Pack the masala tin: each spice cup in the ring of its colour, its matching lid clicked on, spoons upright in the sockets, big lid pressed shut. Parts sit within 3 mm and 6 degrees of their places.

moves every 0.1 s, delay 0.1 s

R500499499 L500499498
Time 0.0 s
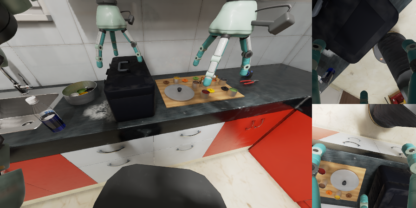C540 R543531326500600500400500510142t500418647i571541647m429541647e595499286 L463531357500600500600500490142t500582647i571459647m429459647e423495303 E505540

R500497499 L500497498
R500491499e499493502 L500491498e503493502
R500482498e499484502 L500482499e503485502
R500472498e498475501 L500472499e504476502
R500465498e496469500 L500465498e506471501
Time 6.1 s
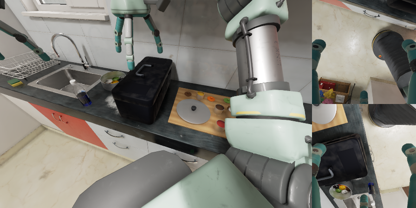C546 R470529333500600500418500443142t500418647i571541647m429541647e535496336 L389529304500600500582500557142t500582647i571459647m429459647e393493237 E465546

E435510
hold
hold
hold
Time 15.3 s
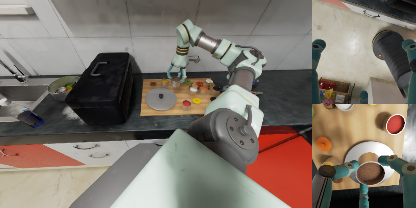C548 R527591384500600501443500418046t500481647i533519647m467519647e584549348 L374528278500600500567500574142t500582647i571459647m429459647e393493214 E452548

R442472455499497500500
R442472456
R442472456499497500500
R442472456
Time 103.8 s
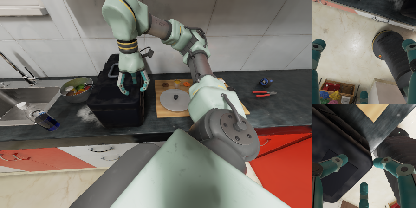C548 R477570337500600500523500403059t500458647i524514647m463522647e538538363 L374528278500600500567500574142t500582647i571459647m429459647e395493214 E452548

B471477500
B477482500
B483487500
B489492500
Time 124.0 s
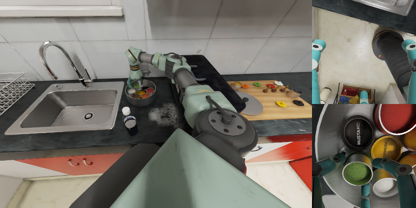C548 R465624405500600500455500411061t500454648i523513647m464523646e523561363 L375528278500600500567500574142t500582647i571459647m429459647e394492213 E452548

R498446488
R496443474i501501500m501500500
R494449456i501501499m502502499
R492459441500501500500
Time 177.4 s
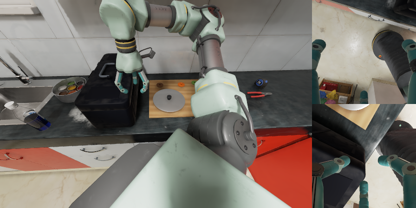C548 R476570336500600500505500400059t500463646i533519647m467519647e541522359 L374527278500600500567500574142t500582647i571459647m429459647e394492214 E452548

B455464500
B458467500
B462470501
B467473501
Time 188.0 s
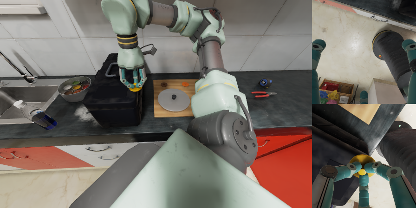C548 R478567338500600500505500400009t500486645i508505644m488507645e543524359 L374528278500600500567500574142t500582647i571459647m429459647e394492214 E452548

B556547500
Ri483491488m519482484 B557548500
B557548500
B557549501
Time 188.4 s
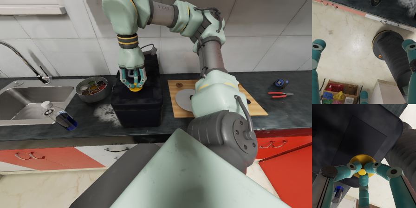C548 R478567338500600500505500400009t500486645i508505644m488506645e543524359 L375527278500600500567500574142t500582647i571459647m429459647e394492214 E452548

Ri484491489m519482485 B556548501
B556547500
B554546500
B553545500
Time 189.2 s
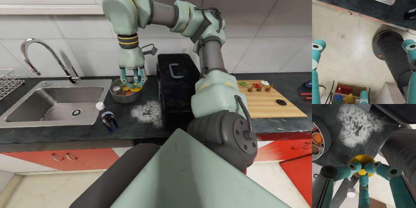C548 R478567338500600500505500400009t500486645i508505644m488506645e544524359 L375528278500600500567500574142t500582647i571459647m429459647e395492214 E452548

B537531500
Ri485492490m518482485 B534528500
B529525500
B525521500
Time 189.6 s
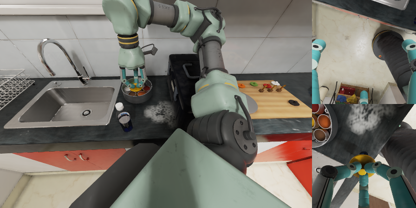C548 R479567338500600500505500400009t500486645i508505644m488506645e544524359 L375528278500600500567500574142t500582647i571459647m429459647e395492214 E452548

B520517500
B515513500
B510508500
B505504500
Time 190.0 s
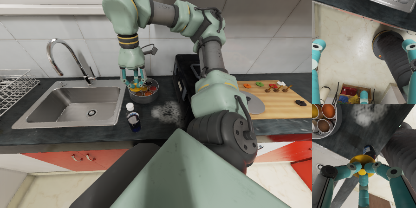C548 R479567338500600500505500400009t500486645i508505644m488506645e545524359 L375528278500600500567500574142t500582647i571459647m429459647e395492214 E452548

hold
hold
hold
hold
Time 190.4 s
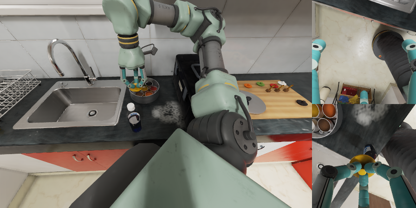C548 R478567338500600500505500400009t500486645i508505644m488506645e543524359 L375527278500600500567500574142t500582647i571459647m429459647e394492214 E452548

hold
hold
hold
hold
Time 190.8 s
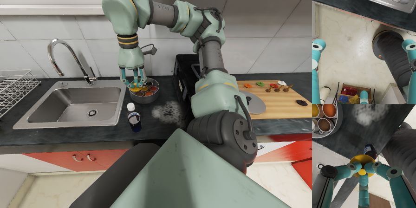C548 R478567338500600500505500400009t500486645i508505644m488506645e544524359 L375528278500600500567500574142t500582647i571459647m429459647e394492214 E452548

R501500500
R501507507t499518490i486492491m518481485
R500517517
R500528529
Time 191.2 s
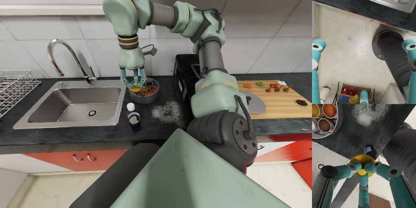C548 R478569340500600500505500400009t500486645i508505644m488506645e544525360 L375527278500600500567500574142t500582647i571459647m429459647e394492214 E452548

R500537540
R501542547
R501543551
R501541554
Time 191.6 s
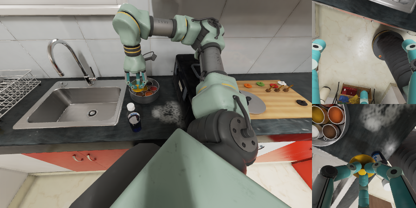C548 R478582353500600499505499400009t500486645i508505644m488506645e547532361 L375527278500600500567500574142t500582647i571459647m429459647e394492214 E452548

R501538557
R500534559
R500532561
R500530561
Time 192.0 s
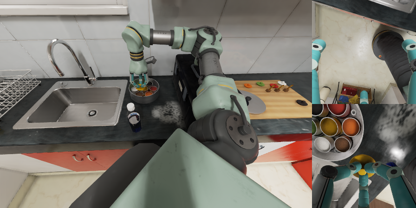C548 R478593372500600499505499400009t500486645i508505644m488506645e548538362 L375527278500600500567500574142t500582647i571459647m429459647e394492214 E452548

R501529561501501500500t499518490i487492492m518482485
R501529560
R501529557
R500528544
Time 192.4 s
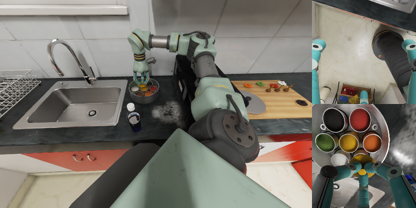C548 R478603391500600499504499400009t500486645i508505644m488506645e543542363 L375527278500600500567500574142t500582647i571459647m429459647e394492214 E452548

R500525529
R500517514
R500509505
hold
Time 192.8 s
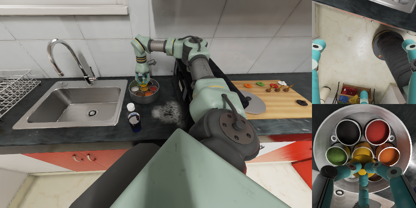C548 R478610398500600499504499400009t500486645i508505644m488506645e540545364 L375527278500600500567500574142t500582647i571459647m429459647e394492213 E452548

hold
R500499499501500500500
hold
R501500498
R502509498t499517490i488492492
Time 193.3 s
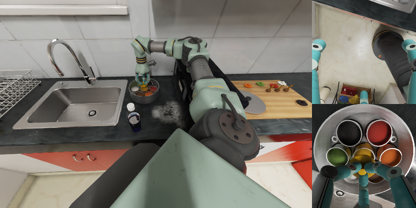C548 R478611399500600500504500400009t500486645i508505644m488506645e540546364 L375527278500600500567500574142t500582647i571459647m429459647e394492214 E452548

R502518497
R502523498
R501522498t499518490m519481484
R501519498
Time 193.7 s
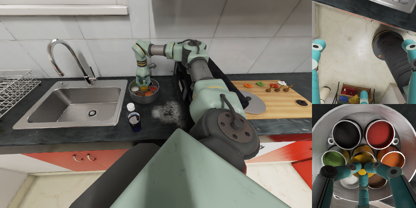C548 R478617399500600500504500400009t500486645i508505644m488506645e540549364 L375527278500600500567500574142t500582647i571459647m429459647e394492214 E452548

R500516498
R500512498
R500508498t499518490m518482485
R501507498
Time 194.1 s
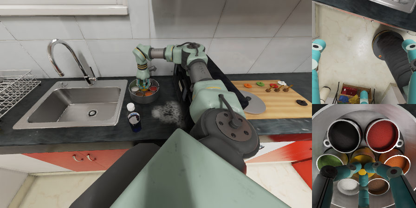C548 R478620399499600501504501400009t500486645i509505645m488506645e540551365 L375527278500600500567500574142t500582647i571459647m429459647e394492214 E452548

R501503499t499518489i487491491
R501497499t499519489m519481484
R501491499 L500500500
R500490499t499519489i486491490
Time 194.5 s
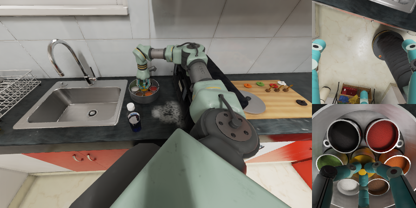C548 R478620399500600500504500400009t500486645i509504644m488506645e540550364 L374528278500600500567500574142t500582647i571459647m429459647e394492214 E452548

Rt499520489m521481483
Rt499521488m520481483
Rt499520488
Rt499520489
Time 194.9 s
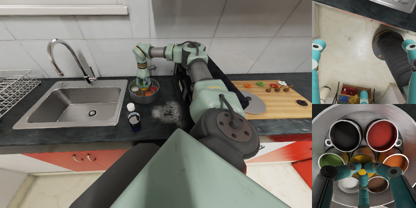C548 R478618399500600500504500400009t500486645i508504644m488506645e540549364 L375527278500600500567500574142t500582647i571459647m429459647e394492214 E452548

Rt499520489
R500499498t499520489
R500502498t499520489
R501505498t499520489i487491491
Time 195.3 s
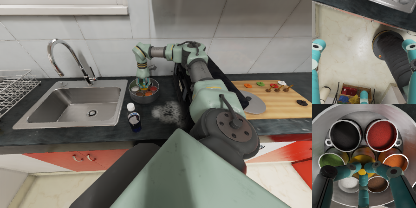C548 R478618399500600500504500400009t500486645i508504644m488506645e540549364 L375527278500600500567500574142t500582647i571459647m429459647e394492214 E452548

R501505498t499520489
Rt499520489
Rt499520488
Rt499519489m519481484
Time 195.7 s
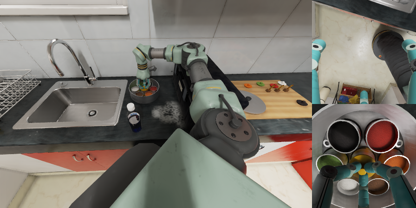C548 R478620399500600500504500400009t500486645i509504644m488506645e540550364 L375527278500600500567500574142t500582647i571459647m429459647e394492214 E452548

Rt499519489
Rt499520488m520481483
Rt499515492i490494494m516485488
Rt500505498i497498498m506495497
Rt500499500i501500500m499500500
Rt500498500i502501500m498501500
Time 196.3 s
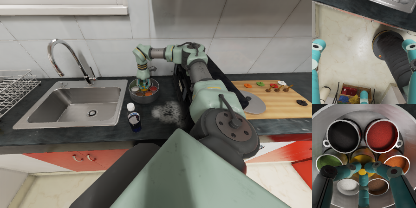C548 R478620399500600500504500400011t500485645i510505645m488507645e540550364 L375527278500600500567500574142t500582647i571459647m429459647e394492214 E452548

Rt500497500i502501500m497501500
Rt500496500i503502500m496501500
Rt500493501i507504501m495502501
Rt500492501i507504501m494503501
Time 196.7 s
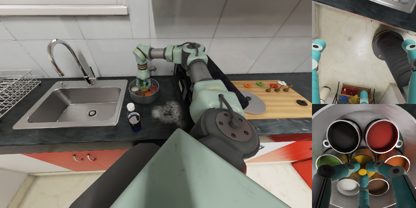C548 R478620399500600500504500400018t500481645i513507645m485508645e540550364 L375527278500600500567500574142t500582647i571459647m429459647e394492214 E452548

Rt500492502i506504502m493504502
Rt500494502i505503502m494504502
R500497499t500495502i505503502m495504502
R500486499t500499500i501501500m500501500
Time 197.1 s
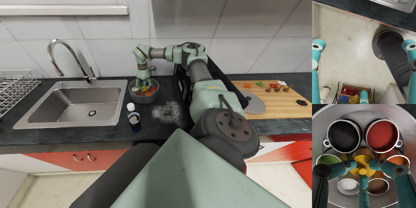C548 R478620399500600500504500400030t500475647i518510646m480511646e540550364 L375527278500600500567500574142t500582647i571459647m429459647e394492214 E452548

R500472496t500504498i495498498m506497498
R500457486500501500500t500509497i490494496m511494496
R500448471500503500500t500512496i487492494m514492494
R500449455500505500500t500498501i503502501m498501501
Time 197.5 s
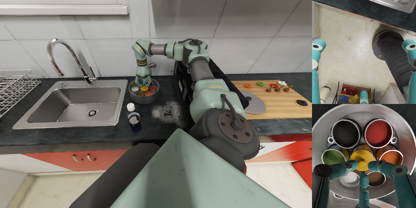C548 R478610396500600500503500400013t500482644i511506643m488507643e542545363 L375528278500600500567500574142t500582647i571459647m429459647e394492213 E452548

R500454442500506500500t500495502i509505503m492504503e515479496
R500460435500507500500t500494503i510506504e513481496
R500463432499507500500m495503502
R500464431499507500500
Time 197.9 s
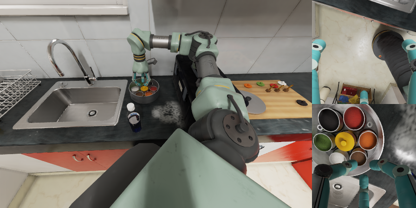C548 R478597378500600501496501400028t500477646i519511646m481511646e547539362 L375528278500600500567500574142t500582647i571459647m429459647e394492214 E452548

R499463431499508500500
R499460432499508500500
R499458434499507499500
R500455436499507499500
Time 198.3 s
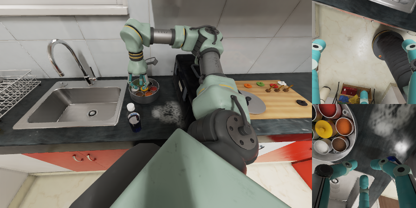C548 R478585357499600500488500401029t500477647i519511646m481511646e548535361 L375528278500600500567500574142t500582647i571459647m429459647e394492214 E452548

R500454440500506499500
R500459449500506500500
R500468460
R500479475499503500500
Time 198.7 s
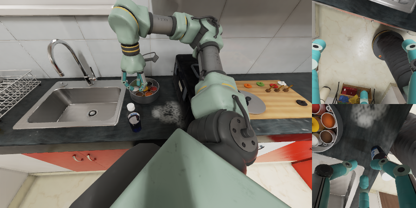C548 R478573341500600501482501402029t500477647i519511646m481511646e544528361 L375528278500600500567500574142t500582647i571459647m429459647e394492214 E452548

hold
hold
hold
hold
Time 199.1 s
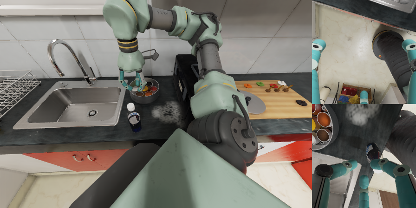C548 R478570338500600500480500402029t500477647i519511646m481511646e542526360 L375528278500600500567500574142t500582647i571459647m429459647e394492214 E452548

hold
hold
B497497500
B493492500
B487487500
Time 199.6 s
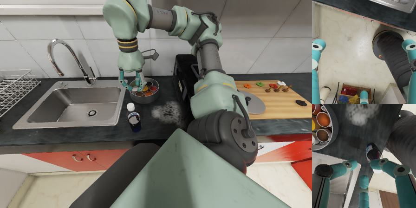C548 R478570338500600500480500402029t500477647i519511646m481511646e544526360 L375528278501600500567500574142t500582647i571459647m429459647e395492214 E452548

B482481500
B477475499
B472470499
B468466499
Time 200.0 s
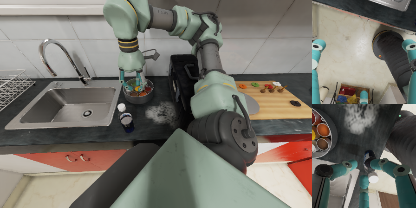C548 R478570338500600500480500402029t500477647i519511646m481511646e544526360 L375528278500600500567500574142t500582647i571459647m429459647e395492214 E452548

B464462500
B461458500
B457454499
B454452499
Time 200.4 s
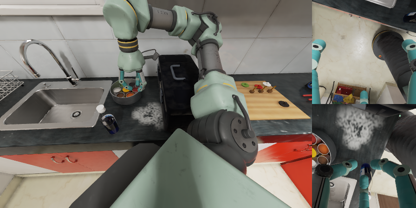C548 R478570338500600500480500402029t500477647i519511646m481511646e543526360 L375528278500600500567500574142t500582647i571459647m429459647e395492214 E452548

B452450499
B451448499
B450446499
B450446499
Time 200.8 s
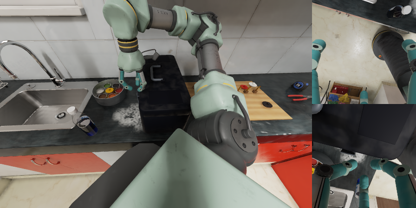C548 R478570338500600500480500402029t500477647i519511646m481511646e543526360 L375528278500600500567500574142t500582647i571459647m429459647e394492214 E452548

B450447499
B451448499
B452449499
B454451499
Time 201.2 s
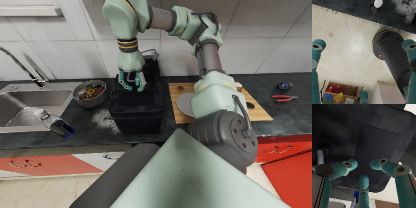C548 R477570338500600500480500402029t500477647i519511646m481511646e542526360 L374528278500600500567500574142t500582647i571459647m429459647e394492214 E452548

B456454499
B459457499
B463460499
B467465499
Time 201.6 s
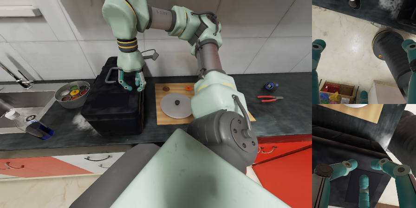C548 R477570338500600500480500402029t500477647i519511646m481511646e541526360 L374528278500600500567500574142t500582647i571459647m429459647e393492214 E452548

B471469500
B476474500
B481479500
B486485499
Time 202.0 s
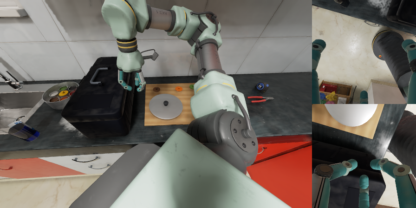C548 R477570338500600500480500402029t500477647i519511646m481511646e541526360 L374528278500600500567500574142t500582647i571459647m429459647e393492214 E452548

B491491500
hold
hold
hold
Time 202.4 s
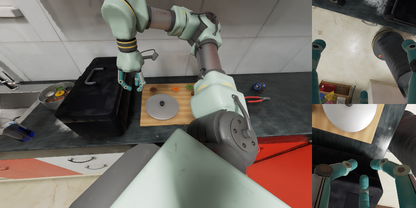C548 R477570338500600500480500402029t500477647i519511646m481511646e541526360 L374528278500600500567500574142t500582647i571459647m429459647e393492214 E452548

hold
hold
hold
hold
